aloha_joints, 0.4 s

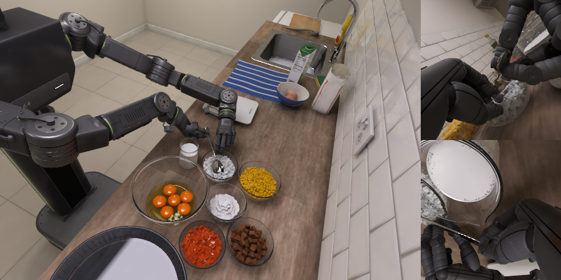R joints 85 -6 -101 74 -134 49 81, 591 207 79, 89 43 -13, -22 15 -96, 0, tips 14 33 105, 20 42 105, 5 43 105, -9 36 47, -18 35 43. L joints 56 30 -40 44 123 -68 -86, 657 181 47, 22 -58 -79, -26 74 -61, 1, tips 13 -33 104, 20 -46 106, 5 -46 105, -9 -36 47, -18 -35 43. Torso joints 744. Camera 798 -341 664, -22 65 -73, 90 42 10
[0.975, 0.518, -0.699, 0.776, 2.140, -1.188, -1.508, 0.01, 0.013, -0.033, 0.104, 0.020, -0.046, 0.106, 0.005, -0.046, 0.105, -0.009, -0.036, 0.047, -0.018, -0.035, 0.043, 1.475, -0.101, -1.758, 1.292, -2.342, 0.861, 1.422, 0.00, 0.014, 0.033, 0.105, 0.020, 0.042, 0.105, 0.005, 0.043, 0.105, -0.009, 0.036, 0.047, -0.018, 0.035, 0.043, 0.744]

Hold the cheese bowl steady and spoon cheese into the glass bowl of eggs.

[0.975, 0.520, -0.699, 0.780, 2.141, -1.188, -1.506, 0.00, 0.013, -0.043, 0.100, 0.019, -0.040, 0.103, 0.005, -0.041, 0.102, -0.009, -0.035, 0.047, -0.018, -0.035, 0.043, 1.382, -0.173, -1.743, 1.282, -2.630, 1.037, 1.415, 0.00, 0.017, 0.052, 0.097, 0.017, 0.031, 0.100, 0.005, 0.039, 0.102, -0.009, 0.036, 0.047, -0.018, 0.035, 0.043, 0.743]
